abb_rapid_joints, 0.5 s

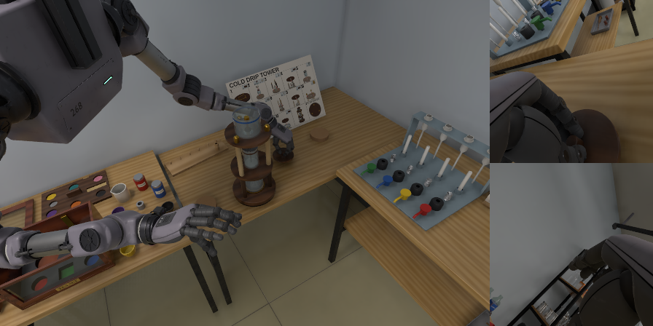R joints -35 12 138 146 8 -149, 399 -185 404, 87 -8 -49, 50 20 84, 96, tips 15 -12 123, 26 105 124, 5 106 125, -16 106 122, -40 102 103. L joints 9 27 54 56 -36 -44, 446 485 47, -1 -1 -100, -98 17 1, 7, tips 15 -36 124, 21 -58 125, 5 -58 124, -12 -42 56, -28 -39 51. Torso joints 613. Base. Camera 561 -489 925, -21 69 -69, 97 20 -10
T_ROB_R: MoveAbsJ [-35.0,11.9,138.0,145.6,8.0,-148.9], vmax, fine, tool0;
T_ROB_R: g_MoveTo 96.0;
T_ROB_R: Set_thumb [15.0,-12.1,123.1];
T_ROB_R: Set_index [25.9,105.4,124.4];
T_ROB_R: Set_middle [5.0,106.3,125.3];
T_ROB_R: Set_ring [-16.1,106.2,121.7];
T_ROB_R: Set_little [-39.7,102.0,103.2];
T_ROB_L: MoveAbsJ [8.6,26.6,54.2,56.1,-36.2,-44.2], vmax, fine, tool0;
T_ROB_L: g_MoveTo 6.9;
T_ROB_L: Set_thumb [15.1,-36.2,123.5];
T_ROB_L: Set_index [21.4,-57.8,124.9];
T_ROB_L: Set_middle [5.0,-58.5,124.4];
T_ROB_L: Set_ring [-11.7,-41.8,55.8];
T_ROB_L: Set_little [-27.6,-39.4,51.2];
Set_torso [613.4];
Set_base [0.0,0.0,0.0];

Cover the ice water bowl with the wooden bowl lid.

T_ROB_R: MoveAbsJ [-34.9,11.9,137.9,145.6,8.0,-148.9], vmax, fine, tool0;
T_ROB_L: MoveAbsJ [2.5,31.1,70.7,56.5,-45.7,-41.4], vmax, fine, tool0;
T_ROB_L: g_MoveTo 0.0;
T_ROB_L: Set_thumb [17.2,-54.1,116.9];
T_ROB_L: Set_index [20.4,-47.4,121.1];
T_ROB_L: Set_middle [5.0,-49.8,120.5];
T_ROB_L: Set_ring [-11.5,-41.9,55.7];
T_ROB_L: Set_little [-27.3,-39.5,51.2];
Set_base [-0.1,-0.1,0.0];
